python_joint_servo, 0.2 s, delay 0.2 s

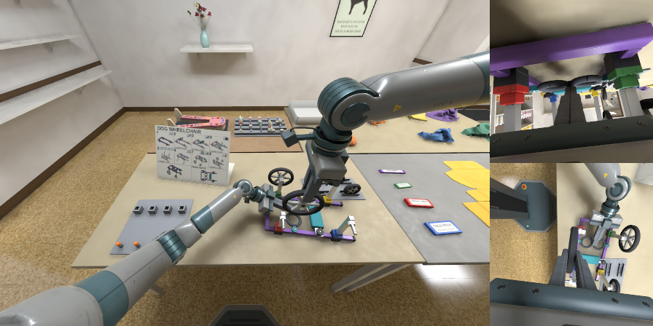R joints 120 42 -106 136 -72 79 6, 410 -173 335, 1 -1 -100, 99 -11 1, 16. L joints 34 5 -51 78 -100 59 -62, 540 -218 43, -11 -88 -46, 99 -13 1, 0. Torso joints 805. Base. Head 0 43. Camera 137 -1 710, 73 0 -68, 0 -100 0
right.servo_j([2.090, 0.727, -1.844, 2.380, -1.258, 1.371, 0.108])
right.gripper.move(0.016)
left.servo_j([0.596, 0.081, -0.883, 1.361, -1.740, 1.026, -1.078])
left.gripper.move(0.000)
torso.move(0.805)
base.move(0.000, 0.000, 0.000)
head.move(-0.002, 0.747)

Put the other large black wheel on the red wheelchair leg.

right.servo_j([1.932, 0.595, -1.933, 2.473, -1.499, 1.249, 0.366])
right.gripper.move(0.000)
left.servo_j([0.597, 0.079, -0.888, 1.352, -1.750, 1.026, -1.074])
left.gripper.move(0.005)
